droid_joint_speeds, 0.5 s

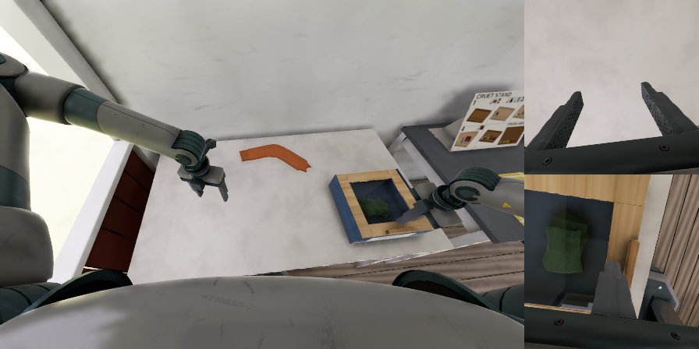R joints 80 92 -112 125 -109 64 -59, 339 -511 133, 0 0 -100, -99 -10 -1, 0. L joints 98 38 -126 132 73 -63 86, 423 184 172, 0 0 -100, -19 -98 0, 88. Torso joints 845. Base. Head 0 56. Camera 123 -1 758, 56 0 -83, 0 -100 0

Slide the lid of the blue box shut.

[0.34, 0.03, 0.13, 0.05, 0.28, 0.38, -0.07, 0.35, 0.01, 0.00, 0.00, 0.00, 0.01, 0.00, 0.00, 0.31, -0.003, 0.000, 0.000, 0.000, 0.00, 0.00]
